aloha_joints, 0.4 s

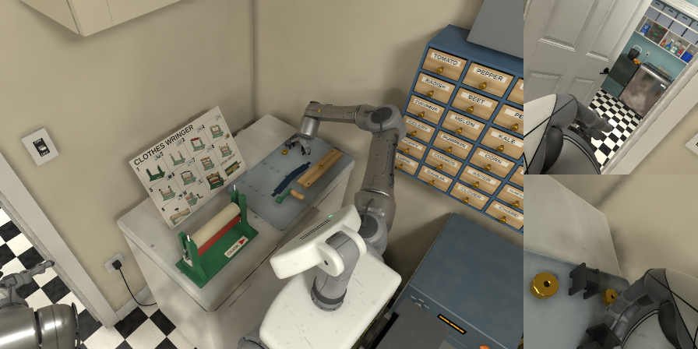R joints 84 86 -109 76 -111 49 -124, 608 -654 37, -16 -21 -97, 80 -60 0, 29, tips 15 28 133, 25 74 135, 7 74 134, -11 44 70. L joints 31 52 22 129 51 -93 98, 606 420 376, 62 -65 -44, -69 -72 7, 104, tips 9 10 133, 25 -112 135, 6 -113 135, -11 -113 131. Torso joints 680. Base. Camera -74 335 1124, 47 -49 -73, -71 -70 1
[0.534, 0.899, 0.384, 2.251, 0.897, -1.630, 1.716, 1.00, 0.009, 0.010, 0.133, 0.025, -0.112, 0.135, 0.006, -0.113, 0.135, -0.011, -0.113, 0.131, 1.466, 1.501, -1.902, 1.334, -1.942, 0.851, -2.159, 0.28, 0.015, 0.028, 0.133, 0.025, 0.074, 0.135, 0.007, 0.074, 0.134, -0.011, 0.044, 0.070, 0.680, 0.000, 0.000, 0.000]

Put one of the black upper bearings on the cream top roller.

[0.534, 0.899, 0.384, 2.251, 0.897, -1.630, 1.716, 1.00, 0.009, 0.010, 0.133, 0.025, -0.112, 0.135, 0.006, -0.113, 0.135, -0.011, -0.113, 0.131, 1.457, 1.497, -1.903, 1.332, -1.948, 0.842, -2.150, 0.33, 0.014, 0.028, 0.134, 0.025, 0.076, 0.135, 0.007, 0.075, 0.135, -0.011, 0.043, 0.071, 0.680, 0.000, 0.000, 0.000]
